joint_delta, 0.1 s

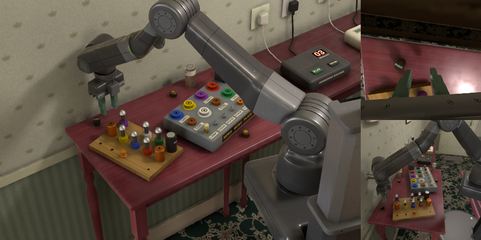R joints -45 66 53 0 59 15, 580 429 849, 2 2 -100, 50 -87 0, 35. Torso joints 494. Camera -954 607 2025, 75 -20 -63, -28 -96 -3

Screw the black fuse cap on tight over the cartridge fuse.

R477500488491493527500
